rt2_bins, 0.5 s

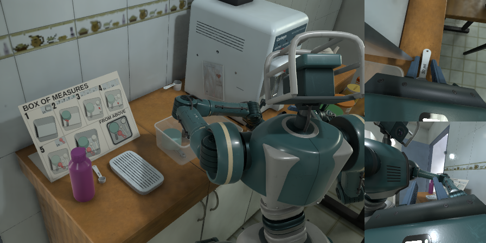R 287 -149 255, -25 90 37, 94 14 30, 40. L 480 -120 28, 40 -42 -81, -84 -53 -13, 29. Base. Camera -650 504 956, 78 -19 -59, -19 -98 6

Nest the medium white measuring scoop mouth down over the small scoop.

0 128 128 128 128 128 128 163 130 125 125 128 128 128 187 128 128 128
